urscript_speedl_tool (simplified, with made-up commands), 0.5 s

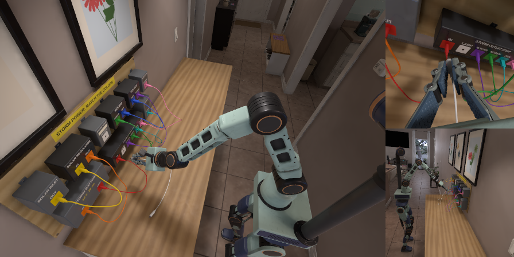R -214 751 521, -70 59 40, 2 -55 84, 10. Base. Camera 992, 5 71 70, 100 -7 0

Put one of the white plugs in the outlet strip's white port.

speedl(in_tool([-0.037, 0.037, 0.103, -0.17, 0.02, 0.33]), a=5)
rq_move(255)
set_base([0.000, 0.000, 0.000])
